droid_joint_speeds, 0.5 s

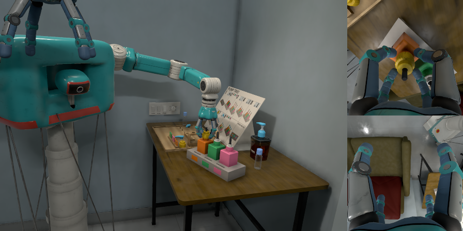R joints 110 63 -83 71 -68 106 123, 513 -319 1215, 0 0 -100, 0 100 0, 126, tips 0 -73 123, 72 0 123, 0 72 123, -72 0 123. L joints 54 65 -58 90 -99 84 98, 481 379 873, -2 0 -100, 46 89 -1, 45, tips 0 29 123, 28 0 123, 0 -29 124, -29 0 123. Torso joints 459. Base. Camera 895 -562 1222, -51 82 -26, 84 53 3

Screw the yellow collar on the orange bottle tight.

[0.00, 0.00, 0.00, 0.00, 0.00, 0.00, 0.00, 0.00, 0.000, 0.000, 0.000, 0.000, 0.000, 0.000, 0.000, 0.000, 0.000, 0.000, 0.000, 0.000, 0.00, 0.00, 0.00, 0.00, 0.00, 0.00, 0.00, 0.75, 0.000, -0.014, 0.000, -0.010, 0.000, 0.000, 0.000, 0.012, 0.000, 0.010, 0.000, 0.000, 0.000, 0.000, 0.000, 0.000]
